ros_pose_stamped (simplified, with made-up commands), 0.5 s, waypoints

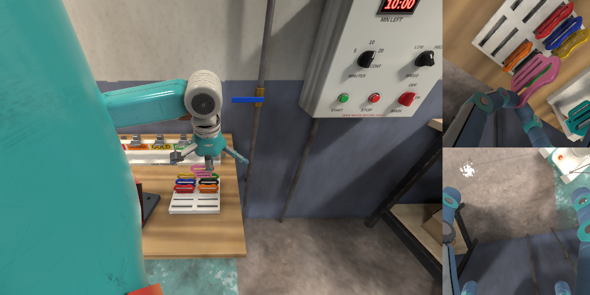R 538 -218 520, 0 0 -100, 0 100 0, 126, tips 0 -73 123, 72 0 123, 0 72 123, -72 0 123. L 303 377 150, 11 15 -98, -82 57 0, 126, tips 0 101 103, 6 0 122, 0 -98 106, -7 0 122. Base. Head 55 35. Camera 127 72 455, 47 67 -57, 82 -57 0
right_pose: {position: {x: 0.5376, y: -0.2184, z: 0.5197}, orientation: {x: 0.000, y: -1.000, z: 0.001, w: 0.001}}
right_gripper: {position: 0.1261}
right_thumb: {thumb_x: 0.0000, thumb_y: -0.0726, thumb_z: 0.1232}
right_index: {index_x: 0.0724, index_y: 0.0000, index_z: 0.1233}
right_middle: {middle_x: 0.0000, middle_y: 0.0724, middle_z: 0.1233}
right_ring: {ring_x: -0.0724, ring_y: 0.0000, ring_z: 0.1233}
left_pose: {position: {x: 0.3028, y: 0.3770, z: 0.1498}, orientation: {x: -0.459, y: 0.883, z: 0.043, w: 0.085}}
left_gripper: {position: 0.1261}
left_thumb: {thumb_x: 0.0000, thumb_y: 0.1010, thumb_z: 0.1035}
left_index: {index_x: 0.0055, index_y: 0.0000, index_z: 0.1217}
left_middle: {middle_x: 0.0000, middle_y: -0.0985, middle_z: 0.1064}
left_ring: {ring_x: -0.0066, ring_y: 0.0000, ring_z: 0.1220}
base: {forward: 0.0000, left: 0.0000, turn_left: 0.000}
head: {pan: 0.958, tilt: 0.609}

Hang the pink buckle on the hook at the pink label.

right_pose: {position: {x: 0.5375, y: -0.2181, z: 0.5197}, orientation: {x: 0.000, y: -1.000, z: 0.001, w: 0.000}}
right_thumb: {thumb_x: 0.0000, thumb_y: -0.0725, thumb_z: 0.1232}
right_middle: {middle_x: 0.0000, middle_y: 0.0723, middle_z: 0.1233}
left_pose: {position: {x: 0.2903, y: 0.4968, z: 0.1927}, orientation: {x: -0.463, y: 0.884, z: 0.035, w: 0.054}}
left_thumb: {thumb_x: 0.0000, thumb_y: 0.1010, thumb_z: 0.1033}
left_index: {index_x: -0.0118, index_y: 0.0000, index_z: 0.1102}
left_middle: {middle_x: 0.0000, middle_y: -0.0997, middle_z: 0.1050}
left_ring: {ring_x: 0.0104, ring_y: 0.0000, ring_z: 0.1111}
base: {forward: -0.0002, left: 0.0000, turn_left: 0.000}
